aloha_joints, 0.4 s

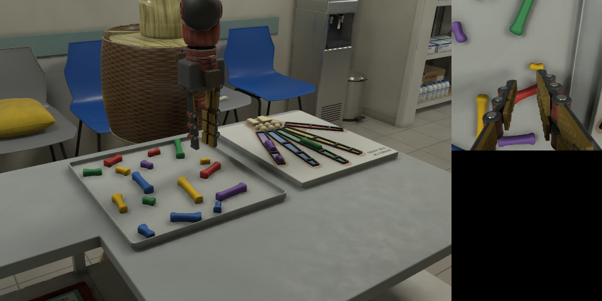R joints 37 25 34 86 1 35 -25, 504 -349 897, 1 0 -100, 23 97 1, 27. Torso joints 278. Base. Camera 1137 -1063 1289, -57 72 -40, 78 63 2
[0.641, 0.443, 0.589, 1.493, 0.017, 0.607, -0.428, 0.20, 0.278, 0.000, 0.000, 0.000]

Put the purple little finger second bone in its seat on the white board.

[0.793, 0.447, 0.611, 1.509, 0.003, 0.567, -0.810, 0.20, 0.278, 0.000, 0.000, 0.000]
